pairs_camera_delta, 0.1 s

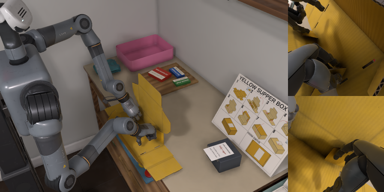R 18 212 1489, 12 71 70, 86 -42 28, 49, tips 17 2 124, 28 91 125, 6 44 75, -13 40 67. L -59 117 1645, 17 43 88, -61 -66 44, 8, tips 19 -44 120, 27 -82 129, 6 -56 126, -13 -50 120. Base. Camera 1123, -6 -79 -61

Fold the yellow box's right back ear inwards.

R: position x=+3 y=+1 z=+4 rotation rx=-0.1 ry=-0.1 rz=+0.2 thumb thumb_x=+0 thumb_y=+0 thumb_z=+0 index index_x=+0 index_y=+0 index_z=+0 middle middle_x=+0 middle_y=-1 middle_z=+0 ring ring_x=+0 ring_y=+0 ring_z=+1 | L: position x=-1 y=+7 z=+16 rotation rx=+1.3 ry=-1.8 rz=+0.3 grip=-8 thumb thumb_x=+2 thumb_y=-18 thumb_z=-9 index index_x=+1 index_y=-12 index_z=-1 middle middle_x=+0 middle_y=+11 middle_z=-4 ring ring_x=+0 ring_y=+3 ring_z=-2 | base forward=+0 left=+0 turn_left=+0.0
